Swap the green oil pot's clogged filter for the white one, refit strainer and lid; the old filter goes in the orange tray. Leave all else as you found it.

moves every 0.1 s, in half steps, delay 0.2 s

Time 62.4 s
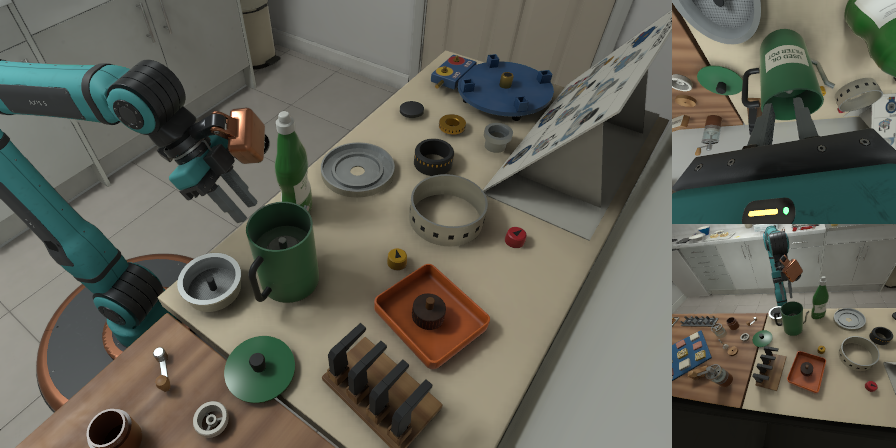C548 R450648391550585480537500593027

R413590482493518484500
R421592478493518484500
R434582478493518486500
R450568480495514488500
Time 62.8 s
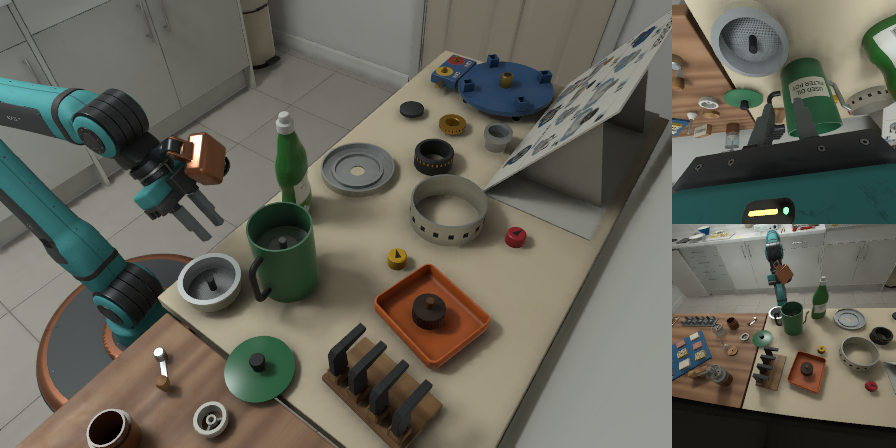C548 R436660389553581474543500590027

R471542487
hold
R496506496498502500500
hold
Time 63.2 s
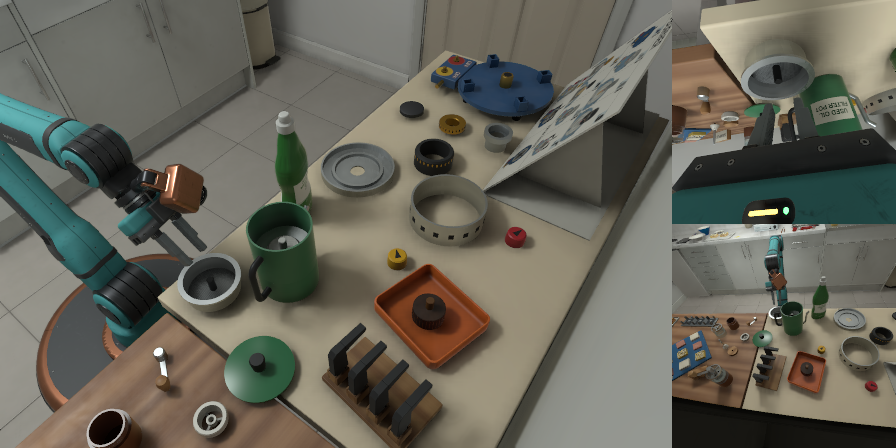C548 R427672386557576467551499586027

hold
R500498500
hold
hold
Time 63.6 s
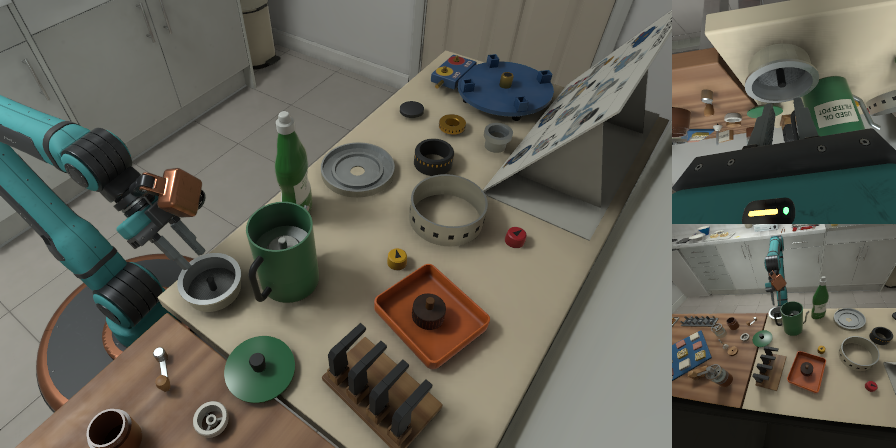C548 R426673386556575466551500586027

hold
hold
R502500500
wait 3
R513524490
R526548483
R534572480
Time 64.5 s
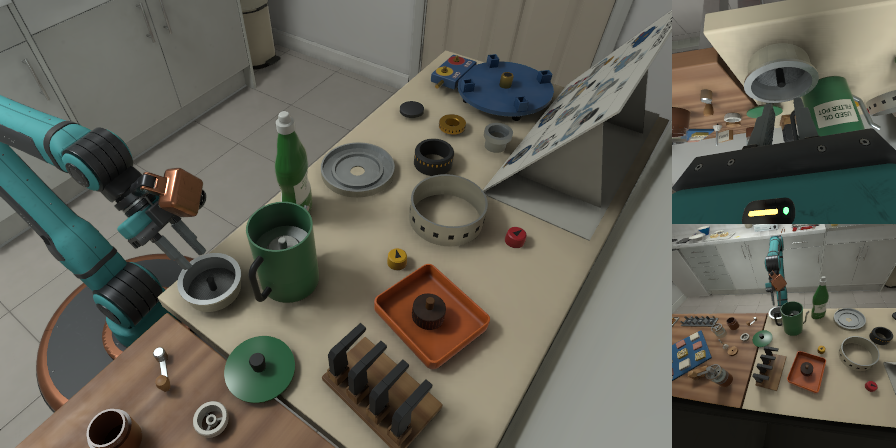C548 R427673386556575466551500586027

R532576482
R523564487
R513544492
R506524497
